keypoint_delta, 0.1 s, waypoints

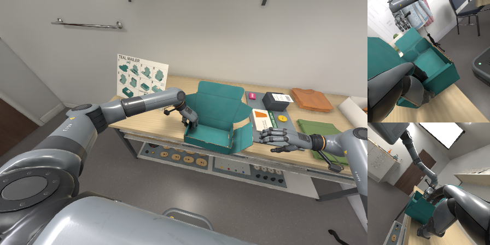R 382 483 282, -55 81 21, -75 -59 29, 69, tips 17 5 124, 28 90 125, 6 93 125, -17 93 121. L 31 567 454, -3 100 1, -95 -4 32, 3, tips 16 -38 122, 24 -57 124, 6 -58 124, -14 -58 121. Base. Camera 1408, 0 76 65, 100 0 0

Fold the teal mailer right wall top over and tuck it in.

R497520503510504495501503500t500496499i500502500m500500500r500500500 L500501500504499499496499502t506463479i498522489m500512494r501506498 B500500500
